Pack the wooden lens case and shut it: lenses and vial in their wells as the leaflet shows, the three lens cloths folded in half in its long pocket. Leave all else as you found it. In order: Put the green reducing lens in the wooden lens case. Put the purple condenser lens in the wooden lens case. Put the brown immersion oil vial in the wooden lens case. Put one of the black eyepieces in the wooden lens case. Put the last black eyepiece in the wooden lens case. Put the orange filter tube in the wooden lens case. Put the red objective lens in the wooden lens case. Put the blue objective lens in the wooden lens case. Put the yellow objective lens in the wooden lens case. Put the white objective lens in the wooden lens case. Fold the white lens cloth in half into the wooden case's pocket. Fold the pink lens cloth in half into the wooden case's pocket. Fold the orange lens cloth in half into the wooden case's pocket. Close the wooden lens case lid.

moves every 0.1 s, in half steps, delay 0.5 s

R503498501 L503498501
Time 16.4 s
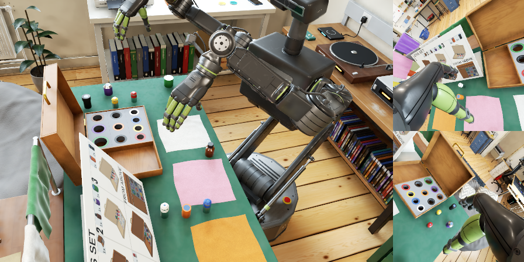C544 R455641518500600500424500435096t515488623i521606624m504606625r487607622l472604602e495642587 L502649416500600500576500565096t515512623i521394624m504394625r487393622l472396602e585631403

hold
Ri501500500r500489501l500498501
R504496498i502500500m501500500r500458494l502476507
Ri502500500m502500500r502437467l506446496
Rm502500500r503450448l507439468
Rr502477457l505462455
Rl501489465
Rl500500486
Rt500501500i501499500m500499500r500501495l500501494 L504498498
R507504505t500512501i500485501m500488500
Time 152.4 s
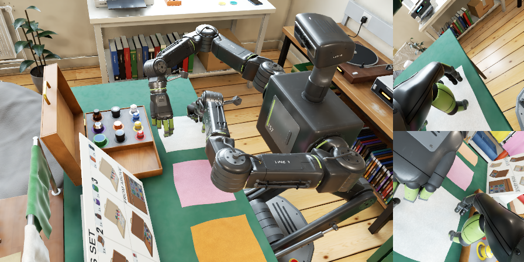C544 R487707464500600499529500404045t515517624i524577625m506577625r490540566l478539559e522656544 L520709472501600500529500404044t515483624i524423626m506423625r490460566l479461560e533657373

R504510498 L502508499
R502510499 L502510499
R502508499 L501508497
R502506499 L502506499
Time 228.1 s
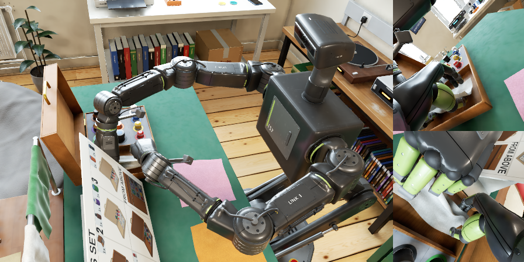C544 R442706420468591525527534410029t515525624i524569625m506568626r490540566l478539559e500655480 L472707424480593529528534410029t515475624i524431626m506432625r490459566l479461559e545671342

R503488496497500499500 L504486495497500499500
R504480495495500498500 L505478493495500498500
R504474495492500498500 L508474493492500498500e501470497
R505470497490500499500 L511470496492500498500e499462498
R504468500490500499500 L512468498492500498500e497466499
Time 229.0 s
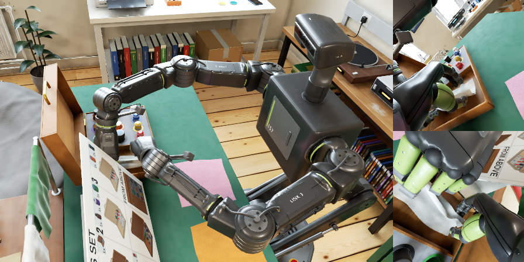C544 R442702418470593521528530409029t515525624i524569625m506568626r490540566l478539559e500653481 L473702422481595525528530409029t515475624i524431626m506432625r490459566l479461559e545664341

R507470508489500497500 L515468506490500499500
R505470509491500496500 L515470503489500497500
R506470506492500498500 L515470503491500496500
R504470507492500498500e504488511 L516470505492500498500
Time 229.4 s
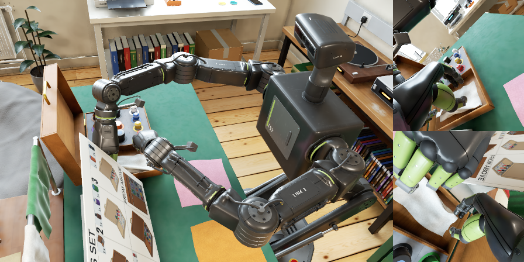C544 R443695419472595515529523407029t515525624i524569625m506568626r490540566l478539559e500652484 L476696422483597519529523407029t515475624i524431626m506432625r490459566l479461559e545657341

R506472506492500498500 L515472506492502498500e502472508
R505478504495500498500 L513476502493500499500e499474510
R504484503495500498500 L507482501496500500500e499482507
R504490503 L505490502497500499500
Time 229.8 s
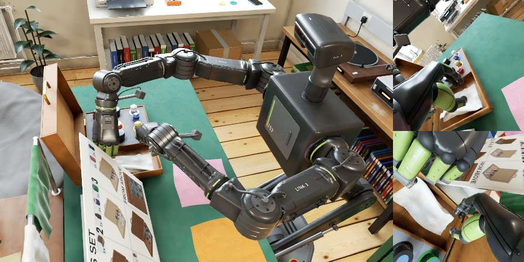C544 R444690420474596508529516406029t515525624i524569625m506568626r490540566l478539559e500651488 L479690423485598511530515406029t515475624i524431626m506432625r490459566l479461559e545651343

R503494501 L503494501
hold
hold
hold
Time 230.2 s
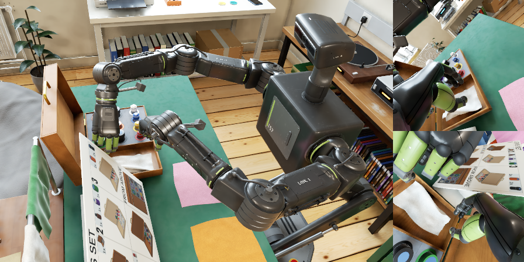C544 R444685421475597503529510405029t515525624i524569625m506568626r490540566l478539559e501649490 L481685423487599506529510405029t515475624i524431626m506432625r490459566l479461559e545645344

hold
hold
R504498498
hold
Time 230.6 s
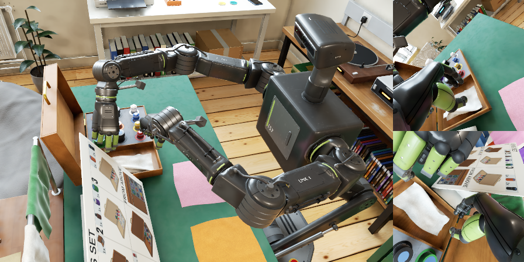C544 R444684421476597502529509405029t515525624i524569625m506568626r490540566l478539559e501649490 L482684423487599505529509405029t515475624i524431626m506432625r490459566l479461559e545645345

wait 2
R501504502497500499500
R499510503495500498500
R497520504492500498500
R495526503489500497500
R493532504486500496500
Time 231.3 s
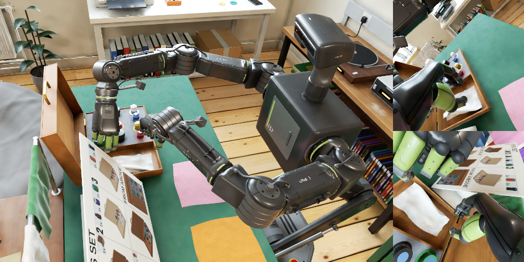C544 R444684421476597502529509405029t515525624i524569625m506568626r490540566l478539559e501649490 L482684423487599506529509405029t515475624i524431626m506432625r490459566l479461559e545645345

R493532504485502497500
R493534504485500497500
R493534504486500496500
R493534504485500494500
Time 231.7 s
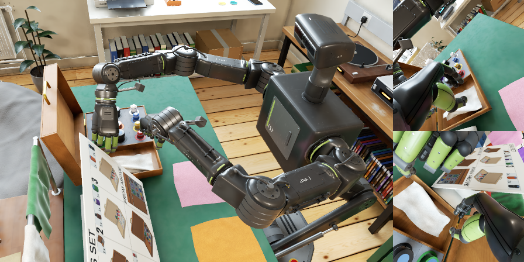C544 R444688421478597496530503405029t515525624i524569625m506568626r490540566l478539559e500652492 L482684423487599506529509405029t515475624i524431626m506432625r490459566l479461559e545645345

R493534504486500496500
R493534504492500498500
R496532502
R500528500
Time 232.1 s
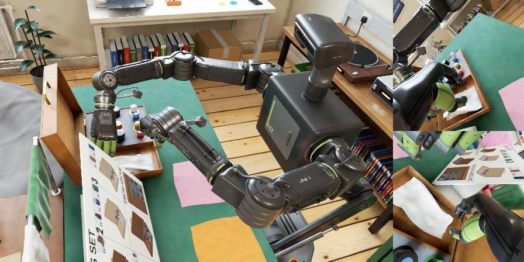C544 R441696422481597486530492405029t515525624i524569625m506568626r490540566l478539559e500660494 L482684423487599506529509405029t515475624i524431626m506432625r490459566l479461559e545645345

R502524499
R502516499
R502508499
R502504499
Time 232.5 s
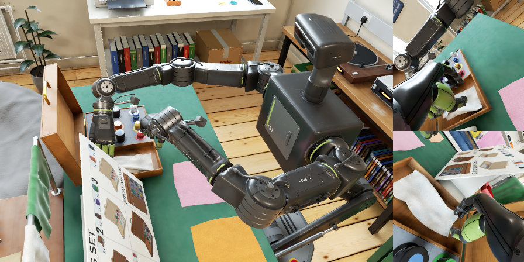C544 R440704422483596479529485406029t515525624i524569625m506568626r490540566l478539559e500666494 L482684423487599505529509405029t515475624i524431626m506432625r490459566l479461559e545645345

R503504501
R504504500
hold
R502506499 L502498499
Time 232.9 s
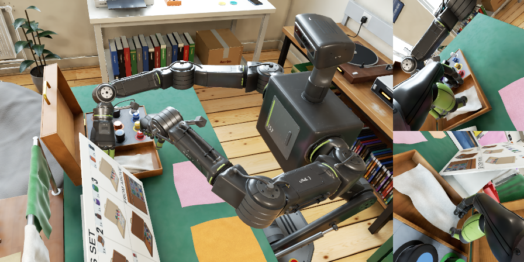C544 R439708422483596479529485406029t515525624i524569625m506568626r490540566l478539559e500668494 L482684423487599506529509405029t515475624i524431626m506432625r490459566l479461559e545645345

hold
hold
hold
R502502499495500498500e501500502
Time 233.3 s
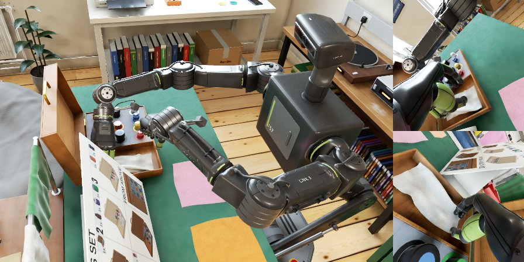C544 R440708422483596479529485406028t514525624i524569625m506568626r490540566l478539559e500668494 L482684423487599505529509405029t515475624i524431626m506432625r490459566l479461559e545645345

R502500499492500498500
R504502498
R506502494
R506502490
R505502488
